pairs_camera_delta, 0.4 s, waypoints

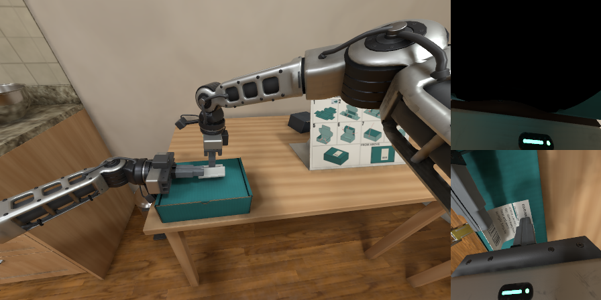R -43 43 480, -5 81 58, -13 -58 80, 0. L -71 58 413, 99 1 16, -12 -59 80, 0. Base. Head -7 36. Camera 1200, 0 -81 -59

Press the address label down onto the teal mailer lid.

R: position x=+0 y=+8 z=+6 rotation rx=+0.1 ry=+0.0 rz=+0.1 grip=+1 | L: position x=+0 y=+0 z=+0 grip=+18 | base forward=+0 left=+0 turn_left=+0.0 | head pan=+0.2 tilt=+0.0
